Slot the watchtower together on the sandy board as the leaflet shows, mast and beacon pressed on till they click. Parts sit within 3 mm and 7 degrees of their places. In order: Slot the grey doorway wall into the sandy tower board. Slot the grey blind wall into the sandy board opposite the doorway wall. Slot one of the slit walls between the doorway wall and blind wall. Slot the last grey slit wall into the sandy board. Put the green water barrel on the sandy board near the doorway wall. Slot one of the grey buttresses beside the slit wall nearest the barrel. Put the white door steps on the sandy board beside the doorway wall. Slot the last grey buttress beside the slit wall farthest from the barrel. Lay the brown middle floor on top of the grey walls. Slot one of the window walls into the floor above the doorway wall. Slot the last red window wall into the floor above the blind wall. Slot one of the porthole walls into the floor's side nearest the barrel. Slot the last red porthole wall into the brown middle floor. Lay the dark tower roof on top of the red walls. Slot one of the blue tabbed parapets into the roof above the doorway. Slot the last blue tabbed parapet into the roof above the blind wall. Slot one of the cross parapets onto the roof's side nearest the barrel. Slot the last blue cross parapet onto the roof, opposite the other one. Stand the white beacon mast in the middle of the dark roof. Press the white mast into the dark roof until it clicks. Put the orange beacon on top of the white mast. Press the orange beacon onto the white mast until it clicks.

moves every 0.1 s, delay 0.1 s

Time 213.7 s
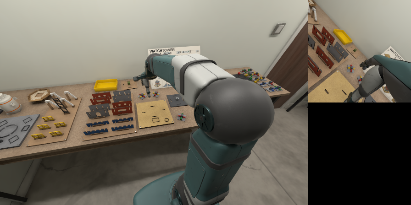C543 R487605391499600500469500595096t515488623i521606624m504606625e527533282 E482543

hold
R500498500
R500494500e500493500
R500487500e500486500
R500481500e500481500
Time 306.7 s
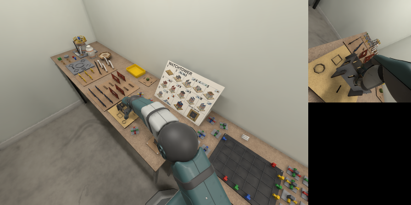C550 R458664378511596525428491569000t515540623i524552625m506552625e513572280 E552550

R499508499503498500500
R499509499
R500508500
R500509500
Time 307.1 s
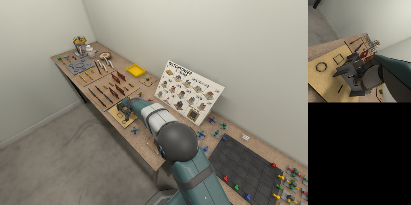C550 R458667378511595528427489568000t515540623i524552625m506552625e512573281 E552550

R499509500
R499509500
R500508500
R500507500
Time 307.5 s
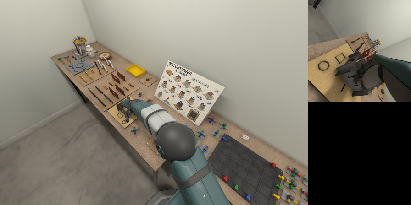C550 R457669378511595528427489568000t515540623i524552625m506552625e512574281 E552550

R500507500
hold
R500506501
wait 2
R500504501
R500503501t505532484i495480489m499484490
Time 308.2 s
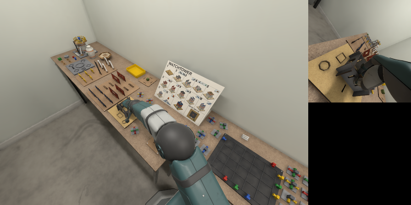C550 R457670378511595528427489568000t515540623i524552625m506552625e512575282 E552550

R500502501t502512496i498493497m500494497
Rt500499500i500501500m500501500
Rt500497500i501503500m500503500
Rt500496500i500505500m500505500
Rt500493500i500509500m500509500
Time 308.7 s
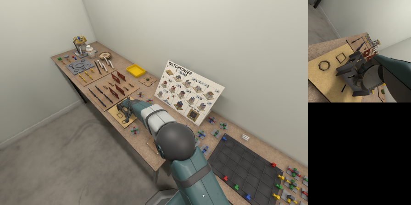C550 R458670378511596527427489568002t515537624i524554625m506555625e512575281 E552550

Rt500493500i500507500m500507500
Rt500497500m500504500
hold
Rt500502500
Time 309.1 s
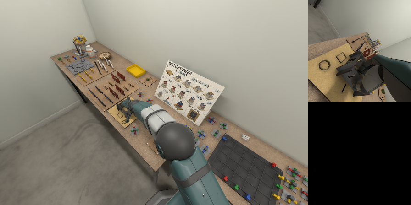C550 R458670378511595528427489568015t515531624i524562625m506562625e512575281 E552550

hold
hold
R500487499
R501475499t500493500i500507500m500507500
R503472498t500491500i500509500m500509500
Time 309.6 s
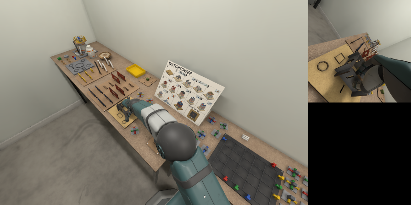C550 R458665378511595528427489568016t515531624i524563625m506563625e513572280 E552550

R508476495499501500500
R520485488498504501500
R533493481497507502500
R541497476496508503500
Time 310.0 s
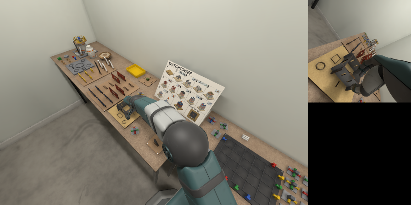C550 R466658373511596525431489572032t515524624i524570625m506571625e517563275 E552550

R544498474496509503500
R544499474495509502500
R545499474495510502500
R545499474495511503500
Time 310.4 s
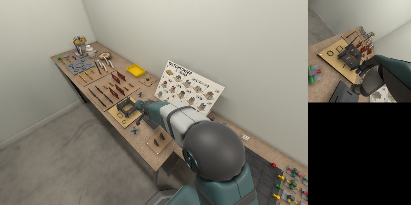C550 R482657363510598519441491580032t515524624i524570625m506571625e524554270 E552550

R546499474496511503500
R546498474496511502500
R545498474496511502500
R544499475496512503500
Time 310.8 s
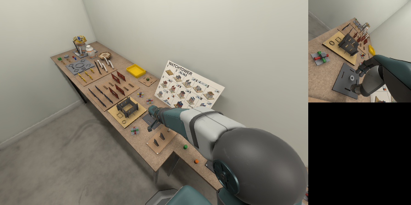C550 R503656349507599511457493590032t515524624i524570625m506571625e534544260 E552550

R542499476496512503500
R534499482497509502500
R524499488498506501500
R513500495498503500500
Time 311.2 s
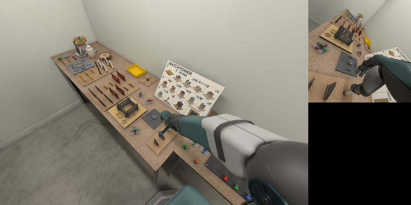C550 R516656341505600507470495595032t515524624i524570625m506571625e539540254 E552550

hold
hold
hold
B499500499
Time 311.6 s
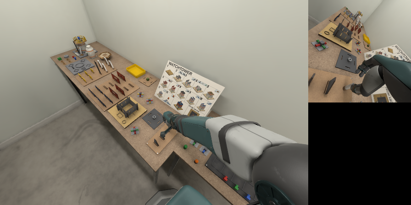C550 R518656340505600505471497596032t515524624i524570625m506571625e540539253 E552550

B493500489
R500500499 B481500471
R500499498 B471501454
B466502447
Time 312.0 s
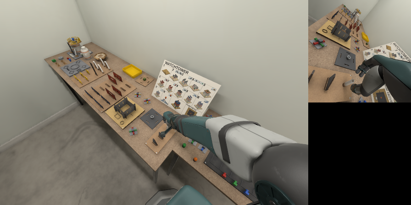C550 R518656340505600505471497596032t515524624i524570625m506571625e540539254 E552550

R501500500 B468501452
B477501468
R500500501 B490500485
R500500501
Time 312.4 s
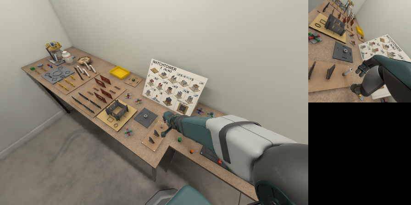C550 R519656341505600505471497596032t515524624i524570625m506571625e541539254 E552550

hold
hold
hold
hold
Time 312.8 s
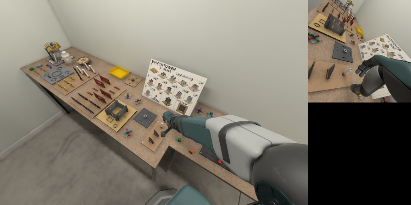C550 R519656340505600505471497596032t515524624i524570625m506571625e540539253 E552550

hold
R509503495499503501500
R518507489499506501500
R528510484499508502500
